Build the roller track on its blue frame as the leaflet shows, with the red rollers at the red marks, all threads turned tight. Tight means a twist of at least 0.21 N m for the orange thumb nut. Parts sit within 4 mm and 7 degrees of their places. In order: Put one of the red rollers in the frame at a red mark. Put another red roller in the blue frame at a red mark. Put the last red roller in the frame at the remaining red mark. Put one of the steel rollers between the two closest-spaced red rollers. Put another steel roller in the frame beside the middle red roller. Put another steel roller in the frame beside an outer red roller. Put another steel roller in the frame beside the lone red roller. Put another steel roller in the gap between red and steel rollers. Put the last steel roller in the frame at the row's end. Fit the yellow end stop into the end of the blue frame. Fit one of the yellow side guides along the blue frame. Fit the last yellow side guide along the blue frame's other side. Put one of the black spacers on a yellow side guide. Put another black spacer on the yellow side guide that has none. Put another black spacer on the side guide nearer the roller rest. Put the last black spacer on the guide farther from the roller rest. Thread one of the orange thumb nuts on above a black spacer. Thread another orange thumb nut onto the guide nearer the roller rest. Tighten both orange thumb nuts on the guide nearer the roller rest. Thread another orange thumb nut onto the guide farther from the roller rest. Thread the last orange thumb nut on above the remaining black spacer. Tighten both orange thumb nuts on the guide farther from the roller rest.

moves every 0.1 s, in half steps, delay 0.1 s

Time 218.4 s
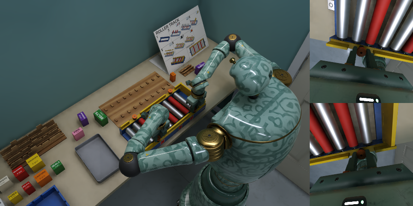C552 R560807475500600500573500569025e604731528 L509807428500600500573500569026e482744362

hold
R498500501500500500500 L498500501
hold
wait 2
R500500500 L500500500500500500500
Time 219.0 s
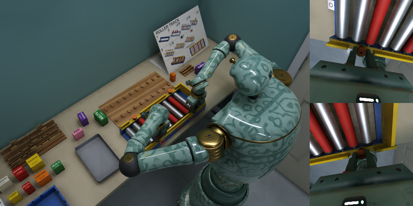C552 R560807475500600500573500569025e604731528 L509807428500600500573500569026e482744362

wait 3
R498502501500544500506 L500502500500544500504
R498506501500588500500 L500504500500590500500
R498506501500604500500 L500506500500606500500
R498506501498606501500 L500506500500606500500
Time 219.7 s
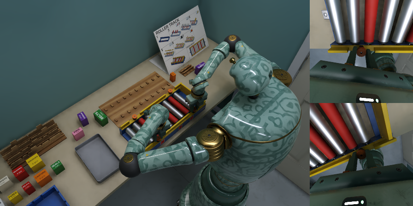C552 R560807475500600500594500533025e605735529 L509807428500600500595500532026e483746361

R498506501498606501500 L500506500500606500500
R498506501500606500500e508544502 L500506500500608500500
R498506501500606500500 L498506501500608500500
R498506501498606501500 L498506501500608500500
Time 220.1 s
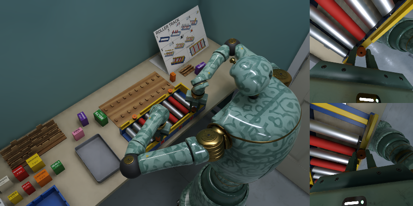C552 R560807475500600500590500456025e607742529 L509807428499600501589501454026e483747361

R498506501498608501500 L498506501500608500500
R498506501498606501500 L497506499498606501500
R498506501500604500500 L498506501498606501500
R498506501500606500500e509546492 L498506501499608498500
